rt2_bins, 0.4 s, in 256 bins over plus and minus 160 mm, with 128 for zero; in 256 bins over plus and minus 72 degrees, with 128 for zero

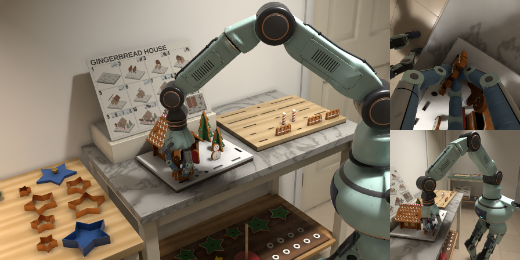R 531 133 918, -6 4 -100, 80 -59 -7, 3, tips 0 -13 147, 6 5 146, -6 5 145. Camera 101 1226 1628, 30 -85 -44, -95 -31 -5

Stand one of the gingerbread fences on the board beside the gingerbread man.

0 129 127 121 127 128 128 255 128 128 128 128 128 128 128 128 128
